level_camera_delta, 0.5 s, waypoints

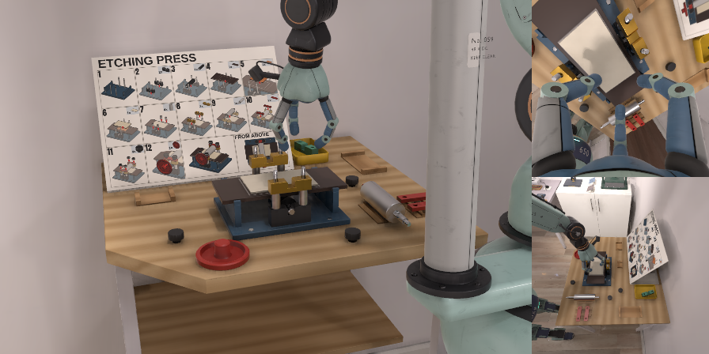R 56 333 1051, -5 98 19, 75 -8 66, 58, tips 0 -38 146, 31 18 145, -32 18 146. Base. Camera 482, -1 36 93, 100 2 0

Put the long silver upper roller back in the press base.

R602518454488523500511t500496501i506503501m495503501 B500500500
